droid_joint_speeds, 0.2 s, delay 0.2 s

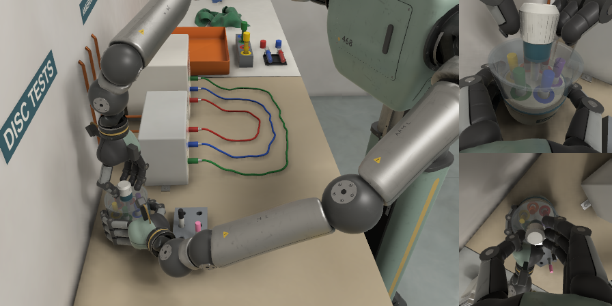R joints 101 6 -127 57 -63 27 -65, 670 -107 127, 1 0 -100, -87 -50 -1, 30, tips 0 -25 145, 23 20 146, 0 22 147, -23 19 146. L joints 56 12 -89 44 -9 40 140, 668 -107 38, 19 -95 -25, -98 -20 -1, 94, tips 0 54 145, 23 -55 146, 0 -58 147, -23 -59 147. Torso joints 815. Base. Camera 778 644 790, -35 -70 -62, -90 44 2

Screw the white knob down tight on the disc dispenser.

[-0.19, 0.07, 0.48, -0.20, -0.37, -0.33, 1.62, 0.90, 0.000, 0.017, -0.006, 0.000, -0.006, 0.000, 0.000, -0.010, -0.006, 0.000, -0.006, 0.000, 0.00, 0.00, 0.00, 0.00, 0.00, 0.00, 0.00, 0.37, 0.000, 0.000, 0.000, 0.000, 0.000, 0.000, 0.000, 0.000, 0.000, 0.000, 0.000, 0.000, 0.000, 0.000, 0.000, 0.00]
